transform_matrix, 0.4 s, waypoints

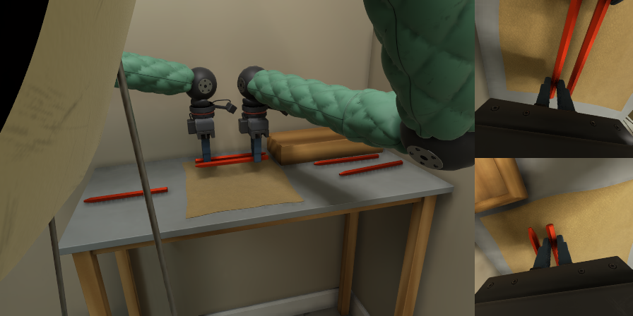R 738 -317 53, 0 0 -100, -99 -11 0, 14. L 757 -175 55, 0 0 -100, -99 -11 0, 14. Base. Camera -127 -214 400, 93 -5 -37, -8 -100 -5
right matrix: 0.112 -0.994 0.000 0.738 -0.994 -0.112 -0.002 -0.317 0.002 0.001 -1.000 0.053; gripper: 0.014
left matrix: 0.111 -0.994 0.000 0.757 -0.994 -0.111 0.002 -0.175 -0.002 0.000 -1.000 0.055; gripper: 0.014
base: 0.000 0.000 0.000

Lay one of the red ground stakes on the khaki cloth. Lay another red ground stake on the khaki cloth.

right matrix: 0.112 -0.994 -0.001 0.738 -0.994 -0.112 -0.001 -0.317 0.001 0.001 -1.000 0.029; gripper: 0.000
left matrix: 0.112 -0.994 0.000 0.757 -0.994 -0.112 0.000 -0.175 0.000 0.000 -1.000 0.031; gripper: 0.000
base: 0.000 0.000 -0.001
